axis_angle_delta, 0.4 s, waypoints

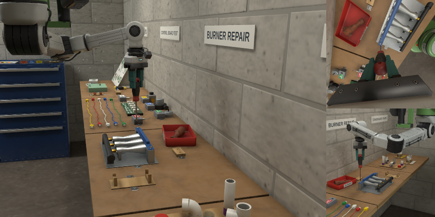R 718 248 249, 0 0 -100, -83 -56 0, 31. Base. Camera 476 -1125 481, 25 94 -23, 97 -25 1

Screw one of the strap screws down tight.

position: 0.5 -0.5 -1.6; rotation: 0.82 0.08 -0.56 0.1; gripper: 0.0
base: 0.0 0.0 0.0
